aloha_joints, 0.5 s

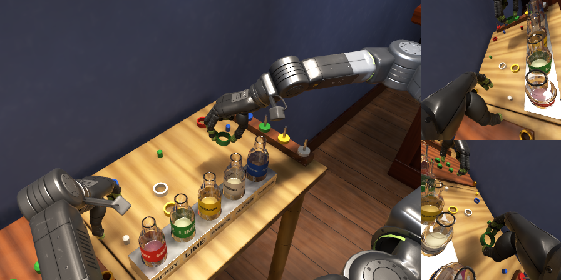R joints 95 15 -86 91 -113 54 -145, 521 113 139, 11 12 -99, 65 74 16, 31, tips 15 23 124, 24 69 125, 6 69 125, -10 41 57, -22 42 51. L joints 95 81 -85 88 112 -67 -38, 470 446 121, -1 0 -100, -74 67 0, 67, tips 15 -6 124, 23 -87 126, 7 -88 126, -10 -40 66, -21 -39 59. Torso joints 262. Base. Camera -27 530 775, 60 -41 -69, -56 -83 0
[1.660, 1.413, -1.476, 1.538, 1.956, -1.165, -0.664, 0.70, 0.015, -0.006, 0.124, 0.023, -0.087, 0.126, 0.007, -0.088, 0.126, -0.010, -0.040, 0.066, -0.021, -0.039, 0.059, 1.664, 0.263, -1.494, 1.593, -1.973, 0.949, -2.537, 0.32, 0.015, 0.023, 0.124, 0.024, 0.069, 0.125, 0.006, 0.069, 0.125, -0.010, 0.041, 0.057, -0.022, 0.042, 0.051, 0.262, 0.000, 0.000, 0.000]

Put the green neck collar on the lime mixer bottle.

[1.659, 1.412, -1.476, 1.540, 1.952, -1.162, -0.667, 0.70, 0.015, -0.005, 0.124, 0.023, -0.087, 0.126, 0.007, -0.088, 0.126, -0.010, -0.040, 0.065, -0.021, -0.039, 0.059, 1.716, 0.025, -1.420, 1.391, -1.828, 0.895, -2.745, 0.17, 0.016, 0.035, 0.121, 0.023, 0.062, 0.124, 0.006, 0.064, 0.123, -0.010, 0.043, 0.056, -0.021, 0.042, 0.051, 0.262, 0.000, 0.000, 0.000]
